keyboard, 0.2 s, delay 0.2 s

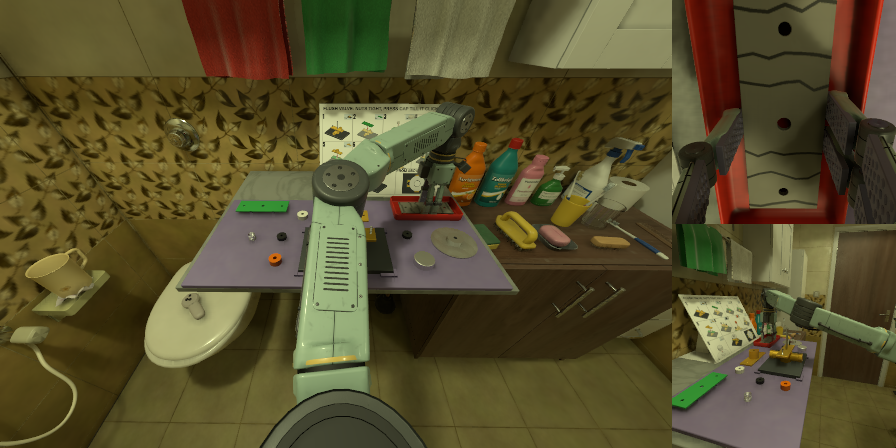R 277 401 564, 0 100 0, -1 0 -100, 55. Base. Camera 439, 0 65 76, 100 0 0

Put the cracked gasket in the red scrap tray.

> f1 z10
